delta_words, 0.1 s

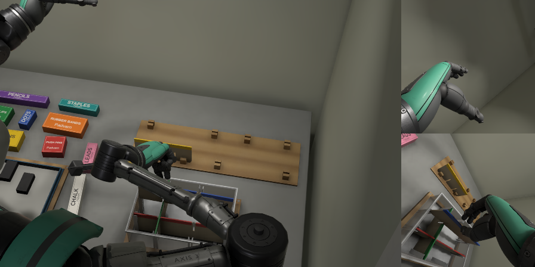R -68 1004 716, 42 90 -8, 17 1 99, 11, tips 15 33 125, 24 60 126, 6 59 126, -10 41 66, -22 39 59. L -197 602 887, 98 -12 15, 17 23 -96, 96, tips 15 12 123, 21 -106 124, 4 -106 125, -13 -107 122, -28 -104 102. Camera 1158, 1 76 65, 100 -2 0

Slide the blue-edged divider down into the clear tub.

R down 2 near 1 close 11t500506500i499493500m500494500r500500500l500500500 L right 0
